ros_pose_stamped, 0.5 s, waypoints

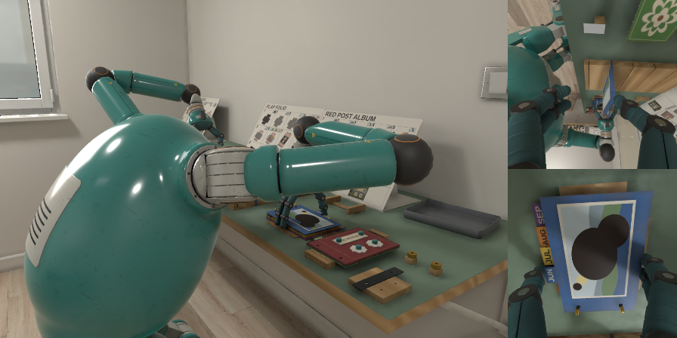R 379 -128 20, -1 1 -100, -100 4 1, 126, tips 0 -75 145, 12 75 146, -12 75 146. L 307 269 148, -3 -64 -77, 100 -4 0, 62, tips 0 40 146, 12 -39 147, -12 -39 147. Base. Camera -255 -822 378, 55 80 -24, 83 -56 0
right_pose: {position: {x: 0.3794, y: -0.1275, z: 0.0204}, orientation: {x: -0.691, y: 0.723, z: 0.007, w: 0.002}}
right_gripper: {position: 0.1261}
right_thumb: {thumb_x: 0.0000, thumb_y: -0.0753, thumb_z: 0.1453}
right_index: {index_x: 0.0115, index_y: 0.0748, index_z: 0.1459}
right_middle: {middle_x: -0.0115, middle_y: 0.0746, middle_z: 0.1458}
left_pose: {position: {x: 0.3067, y: 0.2693, z: 0.1480}, orientation: {x: 0.678, y: 0.652, z: -0.246, w: 0.235}}
left_gripper: {position: 0.0615}
left_thumb: {thumb_x: 0.0000, thumb_y: 0.0397, thumb_z: 0.1455}
left_index: {index_x: 0.0115, index_y: -0.0389, index_z: 0.1466}
left_middle: {middle_x: -0.0115, middle_y: -0.0389, middle_z: 0.1466}
base: {forward: 0.0000, left: 0.0000, turn_left: 0.000}

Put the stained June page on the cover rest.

right_pose: {position: {x: 0.3794, y: -0.1274, z: 0.0383}, orientation: {x: -0.691, y: 0.723, z: 0.007, w: 0.002}}
right_gripper: {position: 0.1178}
right_thumb: {thumb_x: 0.0000, thumb_y: -0.0584, thumb_z: 0.1503}
right_index: {index_x: 0.0115, index_y: 0.0618, index_z: 0.1499}
right_middle: {middle_x: -0.0115, middle_y: 0.0606, middle_z: 0.1498}
left_pose: {position: {x: 0.3066, y: 0.2691, z: 0.1481}, orientation: {x: 0.678, y: 0.652, z: -0.246, w: 0.235}}
left_gripper: {position: 0.0622}
left_thumb: {thumb_x: 0.0000, thumb_y: 0.0400, thumb_z: 0.1456}
left_index: {index_x: 0.0115, index_y: -0.0393, index_z: 0.1467}
left_middle: {middle_x: -0.0115, middle_y: -0.0393, middle_z: 0.1467}
base: {forward: -0.0001, left: 0.0000, turn_left: 0.000}
